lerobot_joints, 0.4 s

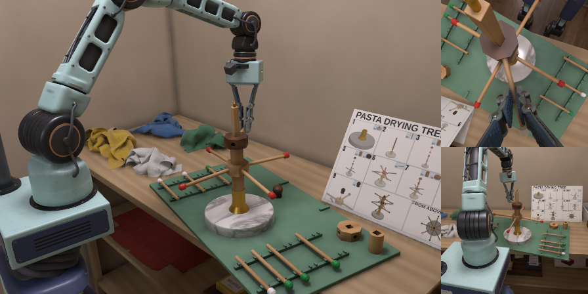R joints -15 34 -17 81 4 73 139, 555 4 267, -11 -9 -99, -63 77 0, 8. Torso joints 397. Base. Camera -174 -966 700, 51 77 -38, 82 -57 -5
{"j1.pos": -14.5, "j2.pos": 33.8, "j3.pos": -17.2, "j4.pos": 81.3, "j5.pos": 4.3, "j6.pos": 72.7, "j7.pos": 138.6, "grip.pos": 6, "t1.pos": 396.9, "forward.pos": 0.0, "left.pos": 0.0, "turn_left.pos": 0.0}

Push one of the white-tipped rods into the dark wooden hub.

{"j1.pos": -14.5, "j2.pos": 33.8, "j3.pos": -17.2, "j4.pos": 81.3, "j5.pos": 4.3, "j6.pos": 72.7, "j7.pos": 138.6, "grip.pos": 20, "t1.pos": 396.8, "forward.pos": -0.1, "left.pos": 0.0, "turn_left.pos": 0.0}
